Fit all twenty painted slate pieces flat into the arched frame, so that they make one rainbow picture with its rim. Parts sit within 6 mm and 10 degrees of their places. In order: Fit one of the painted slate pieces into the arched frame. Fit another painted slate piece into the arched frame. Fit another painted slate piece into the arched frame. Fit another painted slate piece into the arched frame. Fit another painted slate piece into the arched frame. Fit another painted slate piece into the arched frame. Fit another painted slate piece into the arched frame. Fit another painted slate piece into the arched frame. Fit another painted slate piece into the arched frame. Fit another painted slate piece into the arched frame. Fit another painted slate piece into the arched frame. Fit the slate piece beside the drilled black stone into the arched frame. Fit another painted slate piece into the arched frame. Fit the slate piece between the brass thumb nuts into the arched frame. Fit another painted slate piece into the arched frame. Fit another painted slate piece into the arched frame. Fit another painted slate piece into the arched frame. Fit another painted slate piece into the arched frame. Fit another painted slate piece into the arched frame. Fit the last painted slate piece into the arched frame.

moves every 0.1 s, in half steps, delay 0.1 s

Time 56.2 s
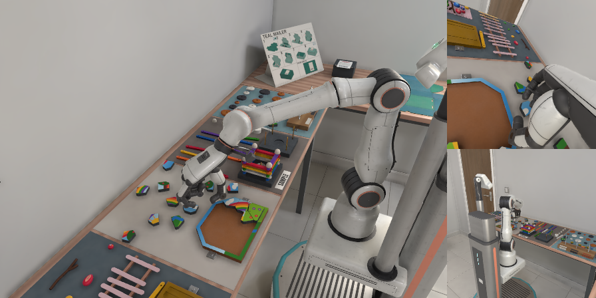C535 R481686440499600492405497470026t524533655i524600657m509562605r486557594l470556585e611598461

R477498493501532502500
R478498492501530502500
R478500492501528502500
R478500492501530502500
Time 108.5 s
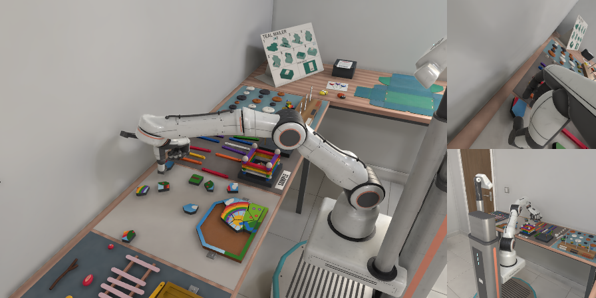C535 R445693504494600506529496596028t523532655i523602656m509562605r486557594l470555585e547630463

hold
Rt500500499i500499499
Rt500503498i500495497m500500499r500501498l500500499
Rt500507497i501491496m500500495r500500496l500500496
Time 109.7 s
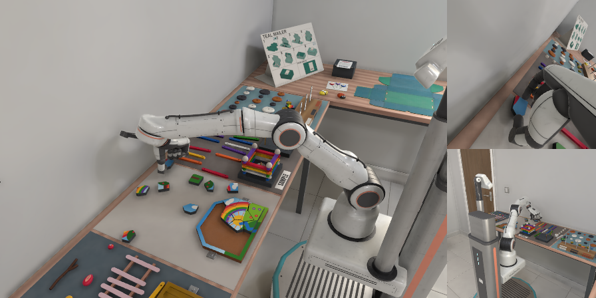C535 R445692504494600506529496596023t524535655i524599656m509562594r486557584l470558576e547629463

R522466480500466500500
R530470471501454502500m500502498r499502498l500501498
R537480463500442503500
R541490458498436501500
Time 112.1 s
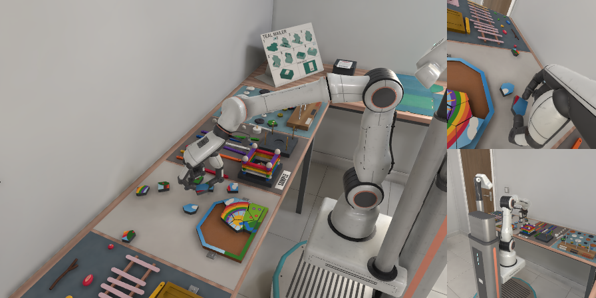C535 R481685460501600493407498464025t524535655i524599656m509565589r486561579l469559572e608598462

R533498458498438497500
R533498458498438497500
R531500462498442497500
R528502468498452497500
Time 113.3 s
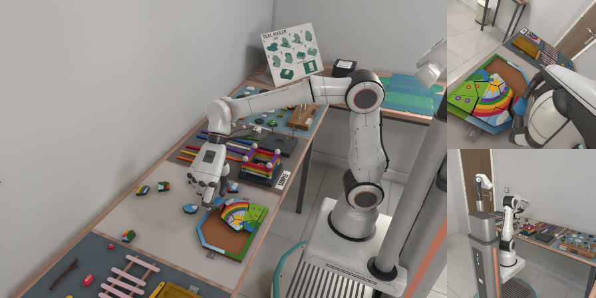C535 R493688446508600496456500410025t524535655i524599656m509565589r486561579l469559572e597600464

R504512499
R509506498
R506504498
R503504500
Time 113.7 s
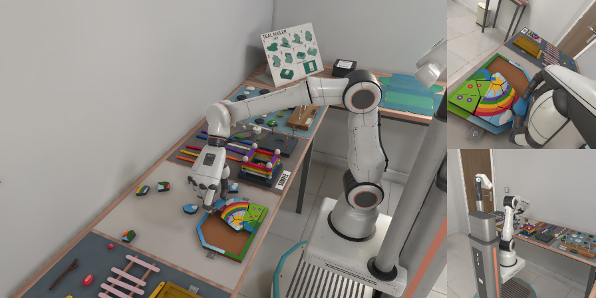C535 R494690445510599494456499410025t524535655i524599656m509565589r486561579l469559572e595600464

R503506500
R503506500t499508497i501491497
Rt500503499i501497499
R503502500t500499500i500501500
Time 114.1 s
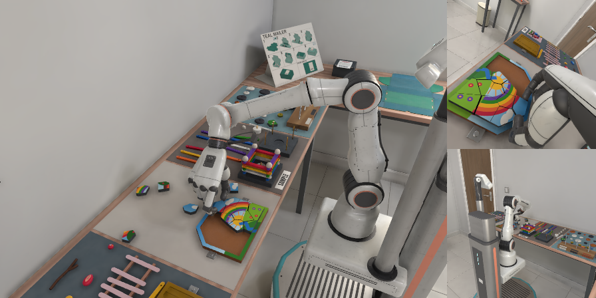C535 R494692445510599494456499410025t524535655i524599657m509565589r486561579l469559572e595600464

Rt500498500
Rt500497501i500502501
Rt500497501i500501500
R503500500i500501500
Rt500497501
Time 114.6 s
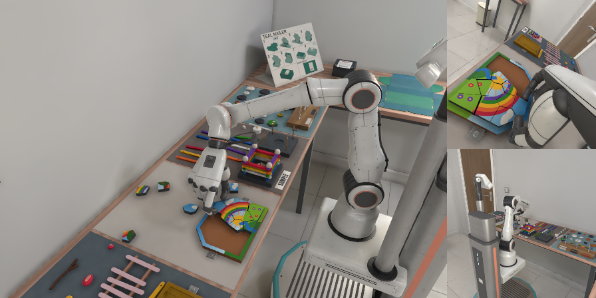C535 R494692445510599495456499410026t524535654i524601657m509565589r486561579l469559572e595600464

hold
R503498500500500500500t500497501
R503492500t500497501
R502484503t500499501i500499500
R498474517500506500500m500499504r501499502l500499502
R493470536500512500500t500502500m500499508r501495505l501496504
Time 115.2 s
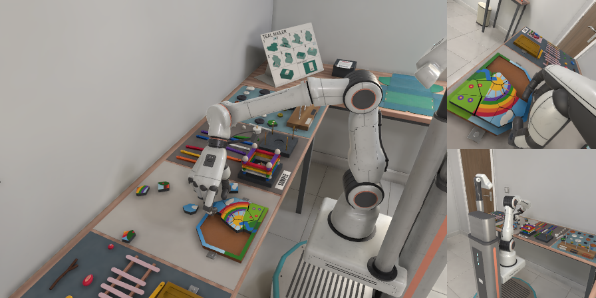C535 R494691445510599495456500410030t524532655i524601657m509565589r486561579l469559572e596600464

R488476563500520500500m500499508r500497508l500497507
R487482587500528500500t500501499m500500509r500499505l500499505
R492484606498534501500m500499507r499500504l501500503
R496480618500536503500m500499506r499500503l501500502
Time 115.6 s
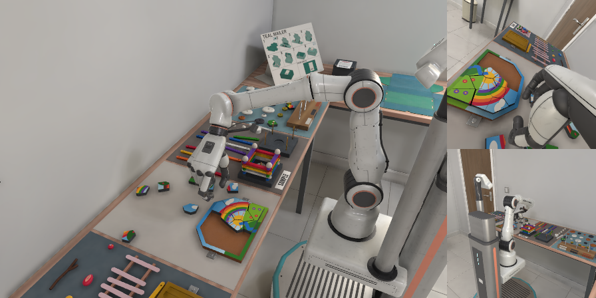C535 R492686458509599493443500418027t524533655i524600657m509563598r486557587l469556578e597600466

R503474620501538502500m500499504l501500502
R507466619503538500500r500500503l500500502
R513462620504538502500r500500503l501500502
R517464619503538500500r500500503l501500503
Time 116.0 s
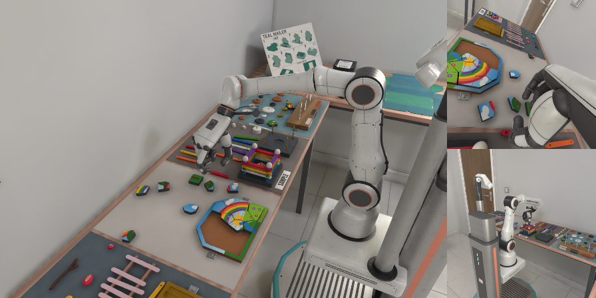C535 R492680483506599490422498437026t524533654i524600657m509562605r486557590l469556581e601599468

R525468618503540500500r500500503
R529470617503540500500l500500502
R536470620503542500500
R538474616504542499500
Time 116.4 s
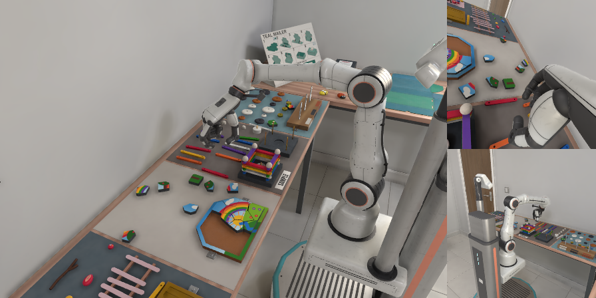C535 R496673510502599489407497464026t524533654i524600657m509562605r486557594l470556584e604599470

R542478615504546499500
R548482615504550499500
R554488613504550499500
R560492611504552499500
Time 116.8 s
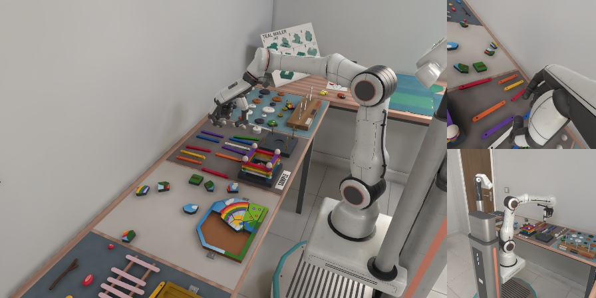C535 R505668535498599489400498498026t524533654i524600657m509562605r486557594l469556585e607599470

R566498606504556499500
R571506602504560499500
R574516594504562499500
R578524586506564498500
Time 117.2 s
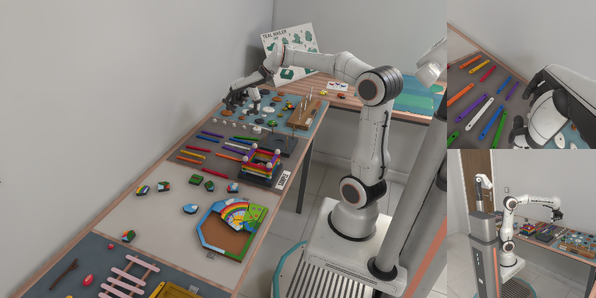C535 R519668559494599491408498539026t524533654i524600657m509562605r486557594l469556585e610598469

R580530572506562498500
R577538559505560496500
R572544545505556496500
R567548536505552496500
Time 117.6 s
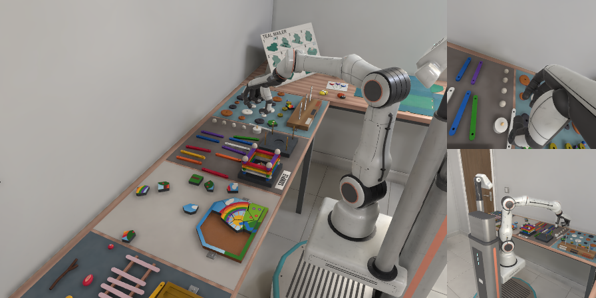C535 R536675575491599496435497576026t524533654i524600657m509562605r486557594l469556585e613598465

R560546524505544496500
R552544515505538496500
R545540508503532498500
R537532504502526496500
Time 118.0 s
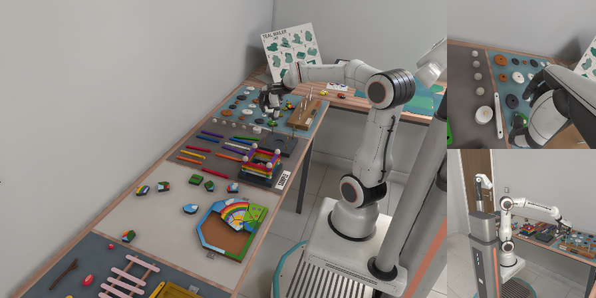C535 R549685582491600500466497594026t524533654i524600657m509562605r486557594l469556585e615598462

R524524501502518496500
R514518499502512496500
hold
R502502499
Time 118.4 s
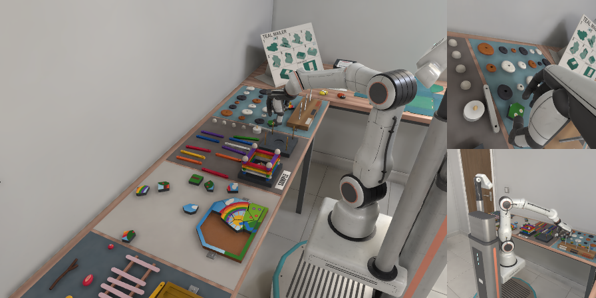C535 R555691583492600502480496598026t524533654i524600657m509562605r486557594l469556585e615598461

hold
hold
hold
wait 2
R499500498
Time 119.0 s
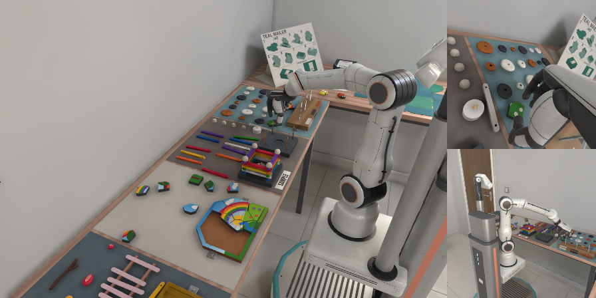C535 R555691583493600503480496598026t524533654i524600657m509562605r486557594l469556585e615598461

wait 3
R502506499
R502514499
R499514498
R499508498t500504500i500497500
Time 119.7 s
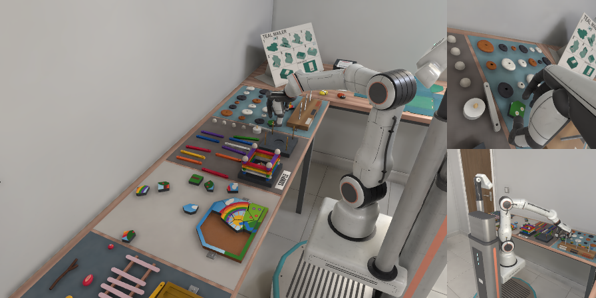C535 R555693582493600502480496598026t524533654i524600657m509562605r486557594l469556585e615598462

R500504500t500506500i500495500
Ri500495500
R502500499t500499500i501495500
Ri501495500
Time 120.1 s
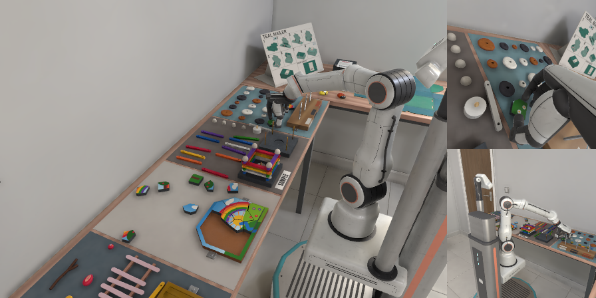C535 R555694582493600502480496598019t524538655i524596657m509562605r486557594l469556585e615598462

Rt500500499i500497499r500500499
R500500500t500506498i500495497m500500496r500500496l501500497
Rt501510497i501492496m500499495l501501496
Rt501510497r500500496
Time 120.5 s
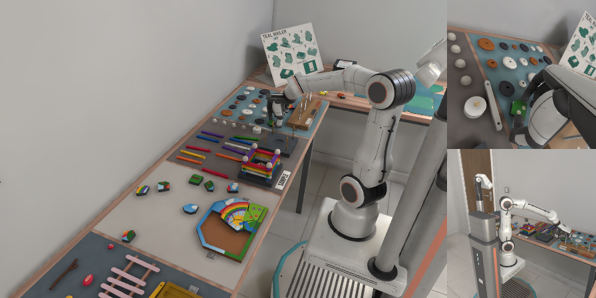C535 R555694582493600503480496598020t524536654i524593657m509562604r486557593l470556584e615598462

R500498500t501512497i502489496m500500495r500500496l501501496
R500490500m500500495r500500496
R499482498m500500496r500501496l501501497
R488474494500504500500m500500496r500501496l500501497
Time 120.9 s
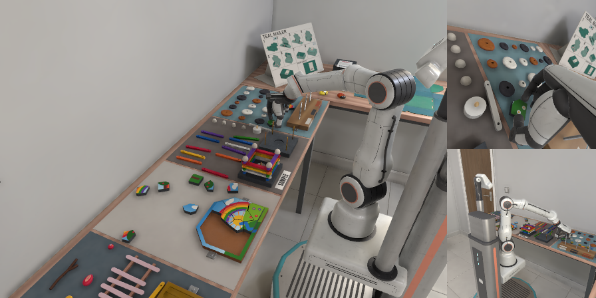C535 R555694582493600502480496598019t524537655i524593657m509561597r486557587l470557579e615598462

R474468490500508500500m500500496r500501496l500501497
R455462479500514500500
R440456469500520500500m500501497r499501497l500501497
R433444454500524500500
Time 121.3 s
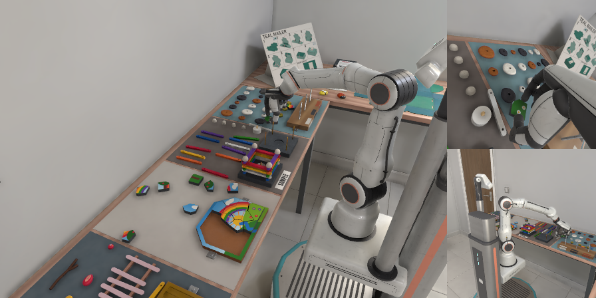C535 R550687580492600503486496599019t524537655i524593657m509561593r486558583l470558575e615598461

R433430441500524500500m500502498r499502498
R439426426500526500500
R445428414499528498500
R456434402499528498500m500501499r500502499
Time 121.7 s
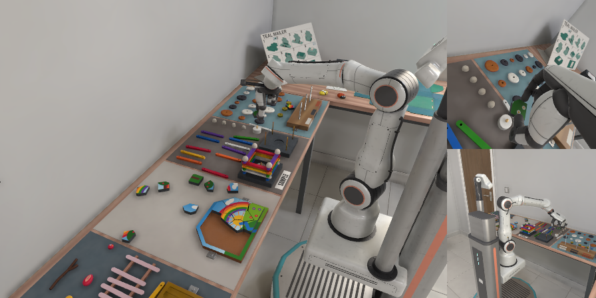C535 R535673568493600506506494600020t524537655i524593657m509563590r485560580l469559573e617598459

R467442394497526500500
R478450385497524500500
R486458379496522498500
R493466375496520498500
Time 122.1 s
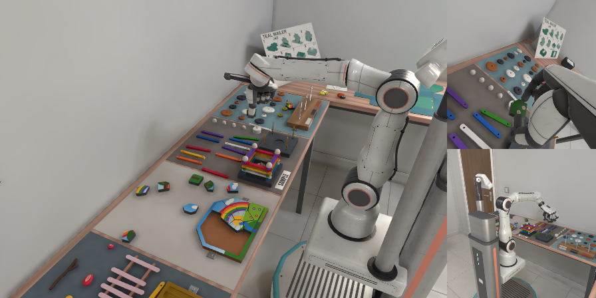C535 R528660546494599509527493596020t524537655i524593657m509564589r486561580l469559573e619598459

R498476374496518498500
R504482372496516498500
R507488370493516498500
R509494373493514498500
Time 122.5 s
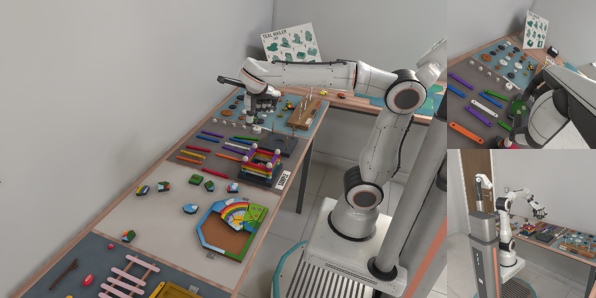C535 R527653518494599511541492591020t524537655i524593657m509564589r486561580l469559573e623598459

R508500371495512497500
R509508373495510497500
R509514373495508497500
R509518373495506497500
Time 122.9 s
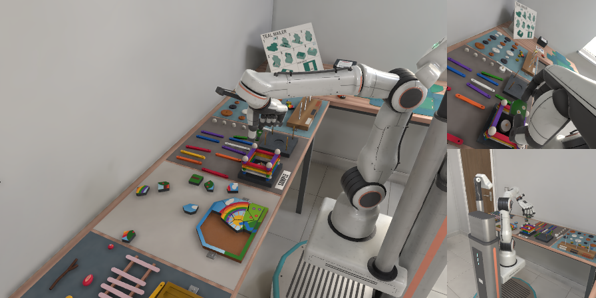C535 R528653490495599511550493586020t524537655i524593657m509564589r486561580l469559573e622598461

R506524375495506497500
R502532374495506497500
R499536379496504498500
R493542378
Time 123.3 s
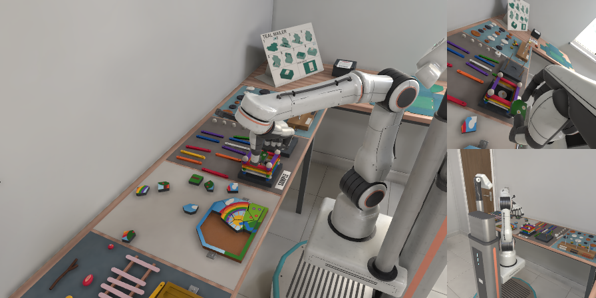C535 R529658463496599512554492584020t524537655i524593657m509564589r486561580l469559573e615598460

R487548383496500498500
R479556386
R471560393
R463560407496498498500
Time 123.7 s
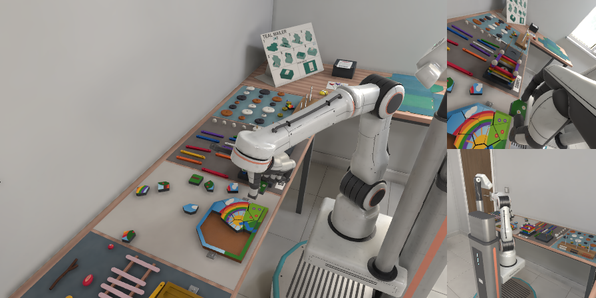C535 R526668437496599513555491583020t524537655i524593657m509564589r486561580l469559573e602599452

R457562419
R454560432
R458552449496496501500
R468536466
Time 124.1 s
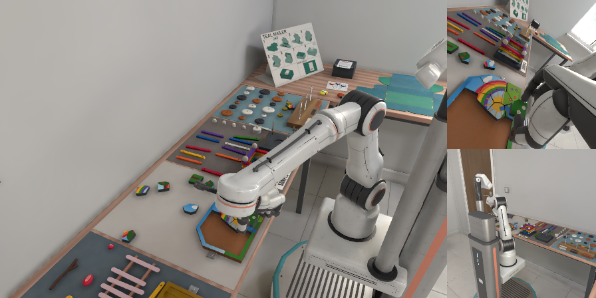C535 R517682419498599513555490583020t524537655i524593657m509564589r486561580l469559573e587605440

R480522480
R489510493
R497502500
hold
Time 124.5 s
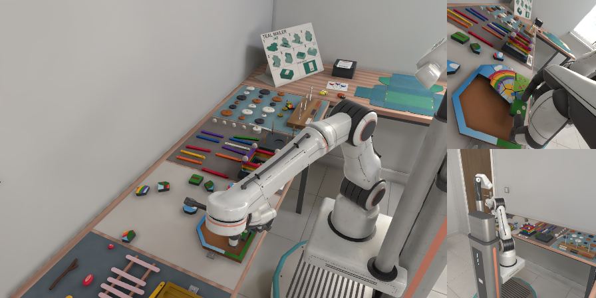C535 R512687414497599512554491584020t524537655i524593657m509564589r486561580l469559573e582608435

hold
hold
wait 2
R502498503
hold
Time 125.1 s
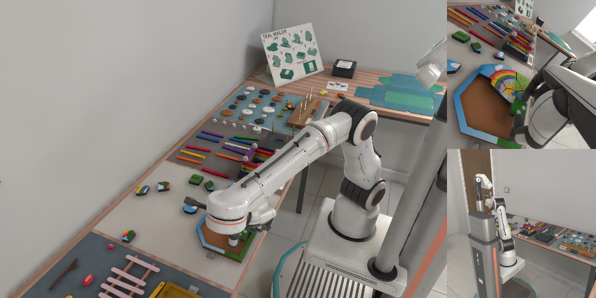C535 R511687414497599511553492584020t524537655i524593657m509564589r486561580l469559573e582608436

Rt500512495
hold
hold
R501506502501500502500
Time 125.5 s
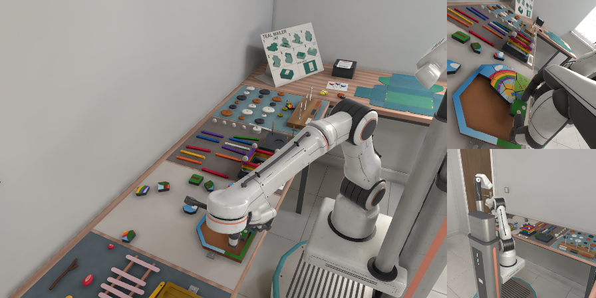C535 R512687414497599511553492584020t524537655i524593657m509564589r486561580l469559573e582608436

R501514502
R503518500501500502500
R504514502
R504508505
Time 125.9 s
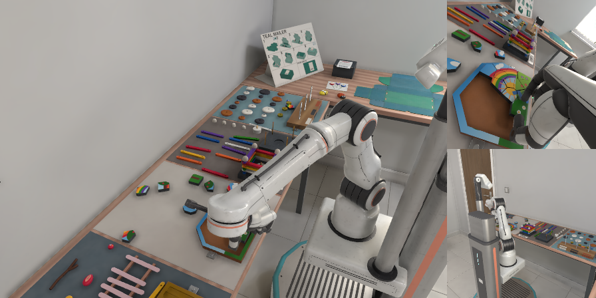C535 R512690414496599512554492584020t523537655i524593657m509564589r486561580l469559573e582608436

R505504506t500509497i501492497
R505502506t500503499i500497499
Rt500499500i500501500
Rt500498500i500502500
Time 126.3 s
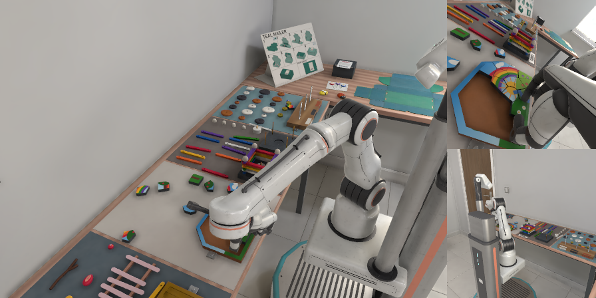C535 R512692415496599512553492584020t523537655i524593657m509564589r486561580l469559573e583608436

R501500502t500498500i500503500
Rt500497500i500503500
Ri500504500
Rt500499500
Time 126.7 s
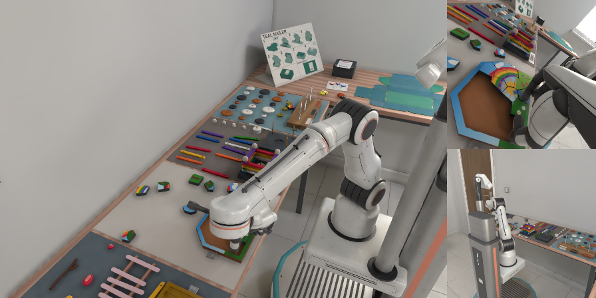C535 R512692415496599512553492584024t523535655i524595656m509564589r486561580l469559573e583608436

Ri499503501
R501498502
R501490502
R500482503498498501500r501500500l499500500
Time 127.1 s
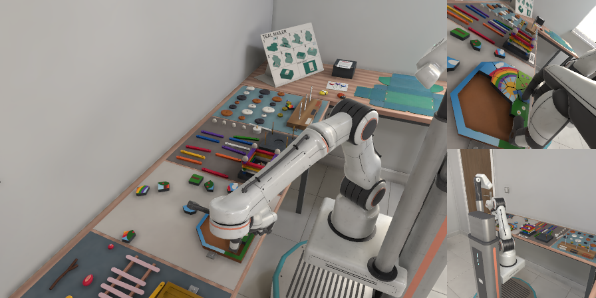C535 R512692415496599512553492584026t523534655i524599657m509564589r486561580l469559573e583608436

R492474506498496501500m500498505r501499502l500498503
R483472514500494500500t500501500i500499499m500499508r500500505l500499505
R464480526500486500500m500499508r499498505l502498508
R444488536500478500500m500500509r499497509l501498506
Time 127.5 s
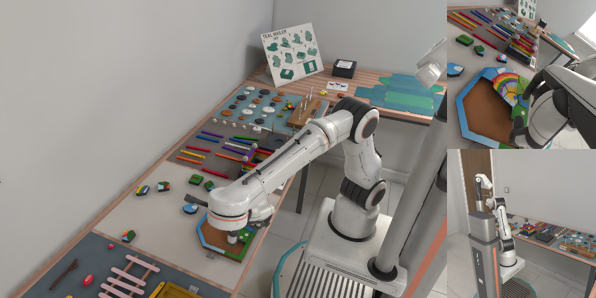C535 R509686417495599511550493586025t523534655i523599657m509563595r486561583l469558576e583607437

R423494551500472500500m500499507l500500504
R406498564498466501500m500499506r500499506l500500502
R400498567498462501500l501500502
R398498568498460501500r500500502l501499503
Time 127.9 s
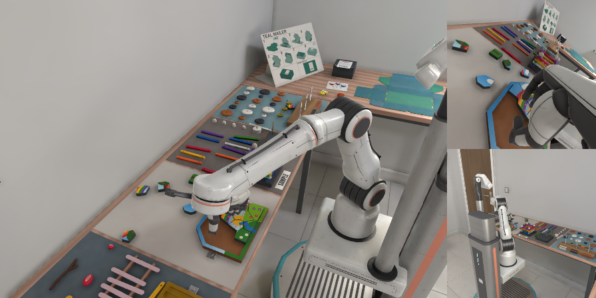C535 R491686428494599509529493596024t523534655i524598656m509562604r486557592l469556582e580608439

R398498565498462504500m500500501l501500502
R396498569498460504500r500500501l501499501
R398498568498460504500
R398496568498462504500
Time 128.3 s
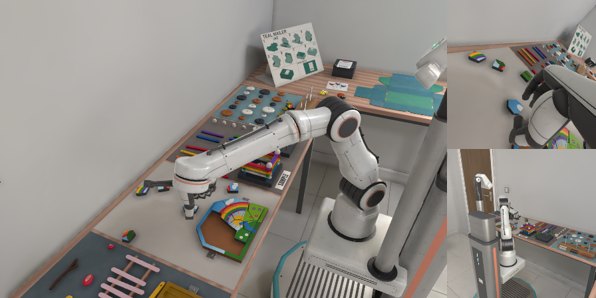C535 R469686443494600506500494600024t523534655i524598656m509562605r486557594l470555584e574610443

R395496567498462504500
R397498566499460506500
R398500565499462506500
R407502560498464504500
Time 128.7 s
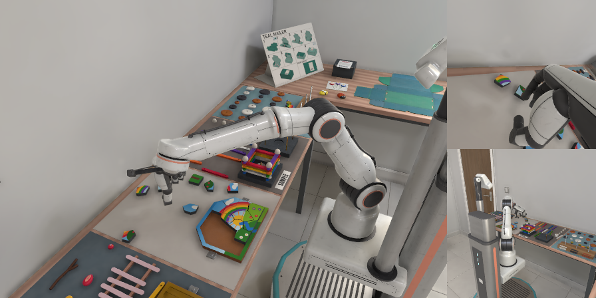C535 R446686457493600502471496596024t523535655i524598656m509562605r486557594l470555584e566614448

R418510554498468504500
R434518542499476506500
R455516528499484506500
R472514517501490504500
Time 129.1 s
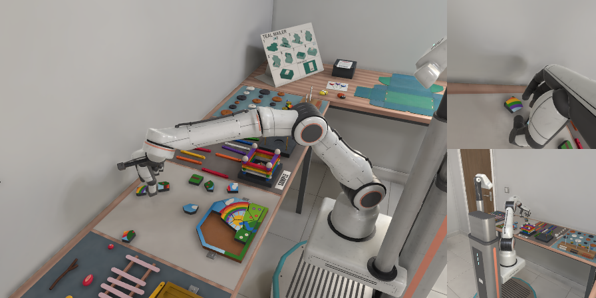C535 R429689467494600500451497587024t523535655i524598656m509562605r486557594l470555584e558620453

R489506506
hold
R503496500500500503500
hold
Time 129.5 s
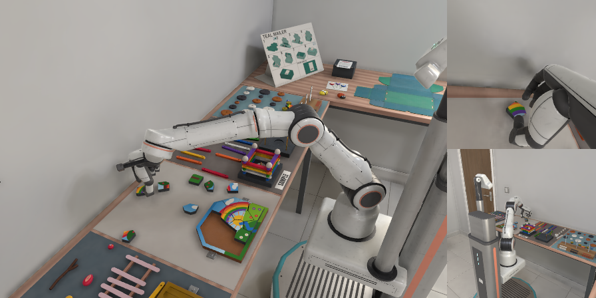C535 R427691469492600500449496586024t523535655i524598656m509562605r486557594l470555584e556621454

R501500502
R503506500
R503512500
R502512499
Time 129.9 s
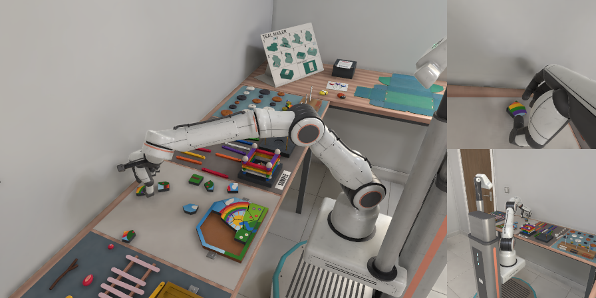C535 R427692469492600500449496586024t523535655i524598656m509562605r486557594l470555584e556621454

R503508500t501504500i501497500
R503504500t501506500i501495500
Ri501495500
R501500502t500498500i500495500
